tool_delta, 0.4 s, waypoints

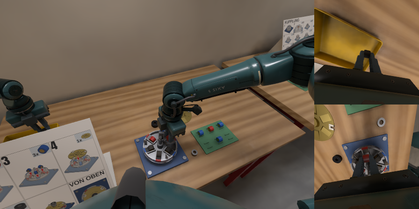R 47 481 306, 0 100 -1, 39 -1 -92, 17. L -460 492 349, 0 100 1, 83 0 55, 17. Base. Head -8 45. Camera 565, 0 71 70, 100 0 0

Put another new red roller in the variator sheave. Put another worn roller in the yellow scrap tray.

R500500505501500500483 L500500509500500500483 B500500500
